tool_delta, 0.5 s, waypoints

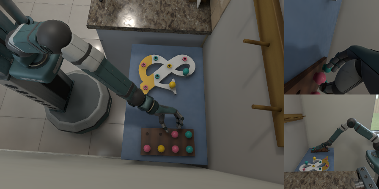R 139 839 119, 32 56 -77, 92 0 39, 39, tips 15 20 125, 24 74 126, 6 74 125. Base. Camera 895, 0 95 32, 100 0 0

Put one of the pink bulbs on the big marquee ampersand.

R505499531502500501483t500507500i500491500m500492500 B500500500
